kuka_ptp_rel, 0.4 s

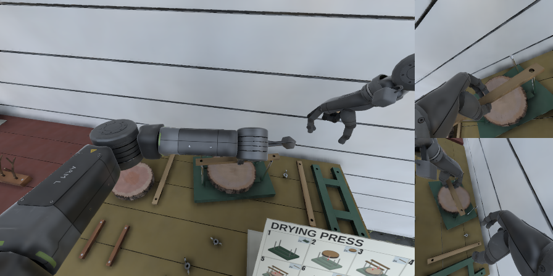R joints 101 80 -88 108 98 -76 -6, 399 -371 337, -17 -12 -98, 80 56 -21, 66, tips 15 6 124, 24 87 125, 6 87 125, -10 40 66, -21 39 60. L joints 76 -2 -89 97 39 -98 97, 410 -128 214, 0 -2 -100, -100 -4 0, 18, tips 15 -30 124, 23 -63 125, 6 -63 125, -9 -41 57, -20 -38 54. Torso joints 393. Base. Camera 71 -7 684, 68 -2 -73, -4 -100 0

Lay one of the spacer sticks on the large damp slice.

L: PTP_REL {A1 -0.66, A2 0.42, A3 -0.38, A4 0.08, A5 -0.68, A6 1.13, A7 -0.11}
L: GRIP(2.6)
